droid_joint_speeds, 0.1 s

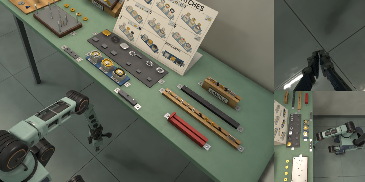R joints -11 102 -5 67 25 11 11, 468 58 73, 0 0 -100, -38 -92 0, 5. Torso joints 26. Base. Camera 11 -503 1616, 51 36 -78, 67 -73 11

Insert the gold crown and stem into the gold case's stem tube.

[0.05, -0.15, 0.08, 0.18, -0.47, -0.02, -0.62, 1.00, 0.000, 0.000, 0.000, 0.00]
